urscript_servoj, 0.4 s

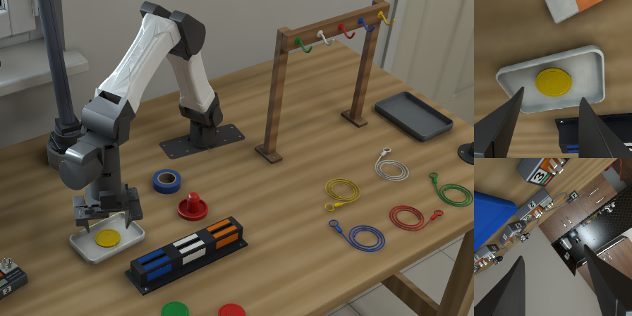R joints -41 -63 157 29 46 5, 270 -323 128, 91 12 -39, 7 89 44, 75. L joints 56 25 92 53 99 39, 274 -22 40, 22 -6 -97, 28 96 0, 70. Camera 1293 -391 1052, -67 43 -61, 49 87 7
servoj([-0.7207, -1.0981, 2.7332, 0.5063, 0.8047, 0.0853]) # right
rq_move(0) # right
servoj([0.9802, 0.4337, 1.6003, 0.9326, 1.7224, 0.6850]) # left
rq_move(16) # left

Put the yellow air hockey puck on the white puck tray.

servoj([1.0651, 0.2363, 1.6636, 0.9360, 1.8572, 0.7313]) # left
rq_move(2) # left
